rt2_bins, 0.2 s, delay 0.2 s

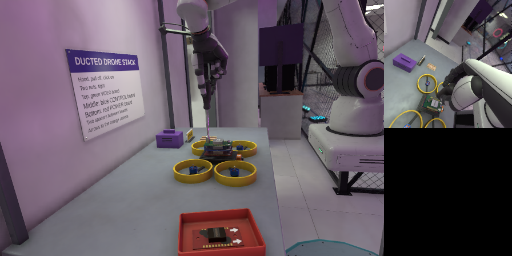R 569 72 1142, 1 1 -100, -13 -99 -1, 26, tips 21 43 176, 34 89 178, 8 92 177, -14 60 80, -31 59 73. Base. Camera 383 887 1215, 28 -93 -25, -96 -27 -8

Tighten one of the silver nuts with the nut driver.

0 129 127 127 127 127 62 235 128 128 128 128 128 128 128 128 128 128 128 128 128 128 128 128 128 128
